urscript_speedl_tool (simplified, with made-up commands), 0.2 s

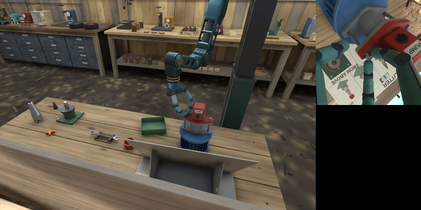R 120 486 654, 34 72 -60, 36 -69 -63, 35, tips 0 -46 153, 13 8 153, -14 8 153. Base. Camera 692, -1 56 83, 100 1 0

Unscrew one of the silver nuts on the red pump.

speedl(in_tool([-0.014, 0.001, 0.004, -0.01, 0.96, -1.02]), a=5)
rq_move(220)
set_thumb([0.000, 0.000, 0.000])
set_index([-0.004, -0.004, -0.005])
set_middle([0.012, -0.008, 0.003])
set_base([0.000, 0.000, 0.00])
